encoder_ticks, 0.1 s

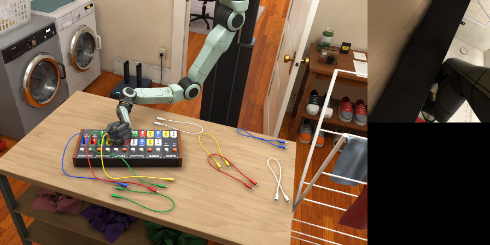R joints 43 25 78 72 -61 -151, 729 -350 74, 89 -39 -22, 41 91 3, 0, tips 21 42 129, 24 69 132, 8 54 76, -14 52 68. Torso joints 600. Base. Camera 1662 220 993, -77 -20 -60, -30 95 6
2540,2330,2934,2867,1359,335,0,21,42,129,24,69,132,8,54,76,-14,52,68,600,0,0,2048

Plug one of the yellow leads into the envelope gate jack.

2540,2330,2933,2868,1359,333,14,22,33,129,23,80,130,8,54,82,-14,49,74,600,0,0,2048
